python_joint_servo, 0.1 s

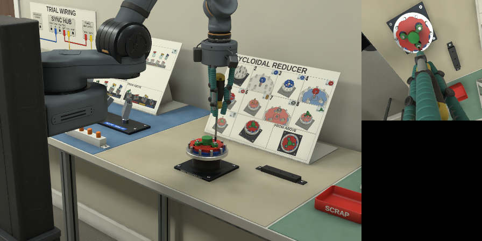R joints 40 -32 25 122 -10 37 -124, 487 -144 191, 0 -1 -100, 96 29 0, 26. Torso joints 891. Base. Camera -650 -1079 655, 69 65 -32, 69 -72 1
arm.servo_j([0.695, -0.559, 0.438, 2.138, -0.176, 0.651, -2.161])
arm.gripper.move(0.026)
torso.move(0.891)
base.move(0.000, 0.000, 0.000)

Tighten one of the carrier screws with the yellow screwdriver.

arm.servo_j([0.695, -0.559, 0.444, 2.139, -0.174, 0.643, -2.158])
arm.gripper.move(0.000)
